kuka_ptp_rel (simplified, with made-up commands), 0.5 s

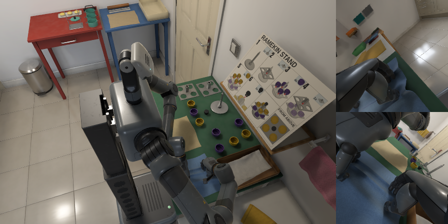R joints 30 79 -72 110 -68 34 99, 349 -168 17, 1 1 -100, 0 100 1, 30, tips 17 24 124, 26 71 125, 6 70 125, -15 70 121. L joints 43 21 -100 119 18 -52 30, 193 -171 16, 0 -1 -100, 0 100 -1, 30, tips 17 -24 123, 26 -70 125, 6 -70 125, -15 -70 121. Torso joints 721. Base. Camera 5 -607 1148, 18 62 -77, 95 -30 -1

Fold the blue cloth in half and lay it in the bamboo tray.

R: GRIP(7.9)
R: SET_thumb({thumb_x 1.1, thumb_y 26.4, thumb_z -5.6})
R: SET_index({index_x -1.6, index_y -13.9, index_z -3.0})
R: SET_middle({middle_x 0.0, middle_y -6.3, middle_z -2.0})
R: SET_ring({ring_x 1.5, ring_y -6.0, ring_z 0.0})
L: GRIP(9.3)
L: SET_thumb({thumb_x 2.2, thumb_y -24.6, thumb_z -5.5})
L: SET_index({index_x -1.6, index_y 14.5, index_z -3.1})
L: SET_middle({middle_x 0.0, middle_y 7.5, middle_z -2.2})
L: SET_ring({ring_x 1.5, ring_y 6.0, ring_z 0.0})
